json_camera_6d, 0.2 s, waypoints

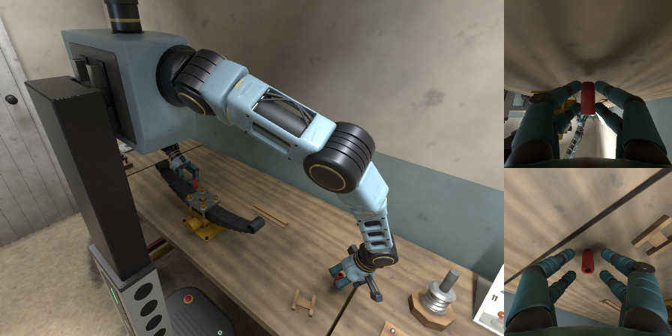R 277 330 761, -9 66 74, -97 10 -21, 35, tips 19 -26 131, 19 26 131, -19 26 131, -19 -26 131. L -280 64 1210, 56 83 -5, 64 -39 66, 16, tips 19 16 131, 19 -16 131, -19 -17 131, -19 17 131. Base. Camera 740, 2 -85 -52
{"right": {"position": [0.277, 0.330, 0.761], "rotation": [0.216, 0.742, -0.634, -0.972, 0.102, -0.211], "gripper": 0.035, "thumb": [0.019, -0.026, 0.131], "index": [0.019, 0.026, 0.131], "middle": [-0.019, 0.026, 0.131], "ring": [-0.019, -0.026, 0.131]}, "left": {"position": [-0.280, 0.064, 1.210], "rotation": [-0.528, 0.401, 0.748, 0.642, -0.388, 0.661], "gripper": 0.016, "thumb": [0.019, 0.016, 0.131], "index": [0.019, -0.016, 0.131], "middle": [-0.019, -0.017, 0.131], "ring": [-0.019, 0.017, 0.131]}, "base": [0.000, 0.000, 0.000]}

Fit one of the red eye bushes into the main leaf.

{"right": {"position": [0.277, 0.330, 0.761], "rotation": [0.216, 0.742, -0.634, -0.972, 0.102, -0.211], "gripper": 0.035, "thumb": [0.019, -0.026, 0.131], "index": [0.019, 0.026, 0.131], "middle": [-0.019, 0.026, 0.131], "ring": [-0.019, -0.026, 0.131]}, "left": {"position": [-0.280, 0.064, 1.211], "rotation": [-0.488, 0.434, 0.758, 0.660, -0.385, 0.645], "gripper": 0.016, "thumb": [0.019, 0.016, 0.132], "index": [0.019, -0.016, 0.131], "middle": [-0.019, -0.008, 0.128], "ring": [-0.019, 0.008, 0.128]}, "base": [0.000, 0.000, 0.000]}
